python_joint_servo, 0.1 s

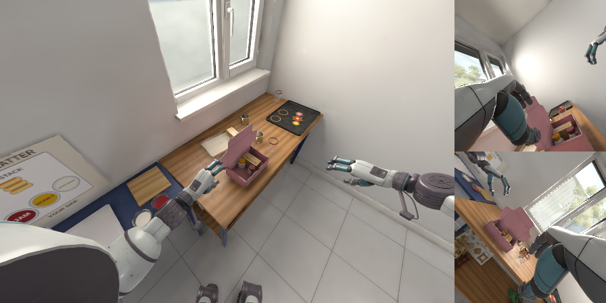R joints 12 82 -27 108 -35 23 77, 575 -400 243, 48 20 -85, 36 84 40, 74, tips 21 11 153, 30 105 155, 6 105 154. L joints -14 30 -13 128 -12 -5 33, 491 122 215, 74 -35 -58, -53 24 -82, 61, tips 21 -17 153, 30 -98 155, 6 -99 155. Torso joints 555. Base. Head 11 48. Camera 124 15 802, 65 12 -75, 18 -98 0
right.servo_j([0.213, 1.428, -0.465, 1.890, -0.617, 0.403, 1.352])
right.gripper.move(0.074)
right.move_thumb(0.021, 0.011, 0.153)
right.move_index(0.030, 0.105, 0.155)
right.move_middle(0.006, 0.105, 0.154)
left.servo_j([-0.239, 0.520, -0.234, 2.234, -0.216, -0.080, 0.580])
left.gripper.move(0.061)
left.move_thumb(0.021, -0.017, 0.153)
left.move_index(0.030, -0.098, 0.155)
left.move_middle(0.006, -0.099, 0.155)
torso.move(0.555)
base.move(0.000, 0.000, 0.000)
head.move(0.184, 0.844)

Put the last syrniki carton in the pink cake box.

right.servo_j([0.218, 1.425, -0.467, 1.886, -0.622, 0.407, 1.356])
right.move_middle(0.006, 0.105, 0.155)
left.servo_j([-0.236, 0.520, -0.235, 2.233, -0.216, -0.082, 0.580])
left.move_thumb(0.022, -0.017, 0.153)
base.move(0.003, -0.017, 0.032)
